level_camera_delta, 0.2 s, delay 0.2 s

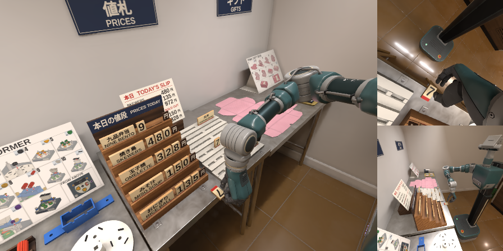R 80 503 365, -44 83 34, 51 55 -67, 21, tips 15 28 124, 24 64 125, 6 65 125, -10 40 66, -21 39 60. Base. Camera 519, -5 54 84, 100 9 0

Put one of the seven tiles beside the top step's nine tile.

R503511494526503518501t500499500i500501500m500500500r500500500l500500500 B500500500
